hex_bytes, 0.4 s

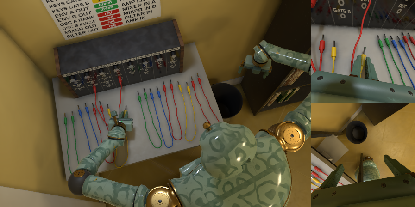R 403 1302 654, 1 100 0, 97 -1 -24, 110. L -236 1383 480, 6 64 77, 100 -1 -6, 12. Base. Camera 2227, -5 93 36, 100 6 0

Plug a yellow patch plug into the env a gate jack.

8008008008008008000008C080552B800800800FFF800800800
